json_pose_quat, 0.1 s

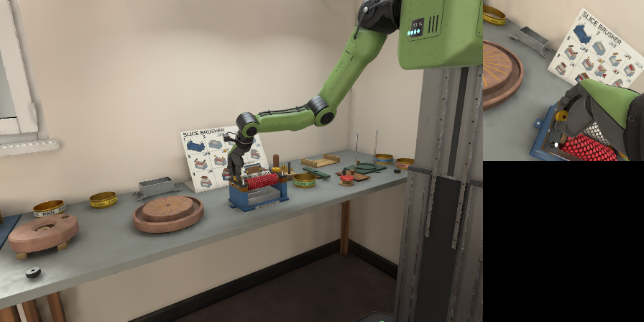R 435 -474 123, 2 9 -100, -3 -100 -9, 20, tips 16 30 124, 25 62 125, 7 68 126, -10 43 55. Base. Camera 829 452 438, -40 -88 -25, -90 42 -5
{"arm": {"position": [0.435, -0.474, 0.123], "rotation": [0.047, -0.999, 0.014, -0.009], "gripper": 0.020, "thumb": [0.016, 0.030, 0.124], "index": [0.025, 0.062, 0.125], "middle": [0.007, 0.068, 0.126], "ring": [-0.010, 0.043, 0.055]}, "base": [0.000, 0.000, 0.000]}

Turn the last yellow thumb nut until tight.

{"arm": {"position": [0.431, -0.473, 0.123], "rotation": [0.048, -0.999, 0.022, -0.007], "gripper": 0.005, "thumb": [0.023, 0.053, 0.115], "index": [0.022, 0.053, 0.121], "middle": [0.005, 0.052, 0.120]}, "base": [0.000, 0.000, -0.001]}
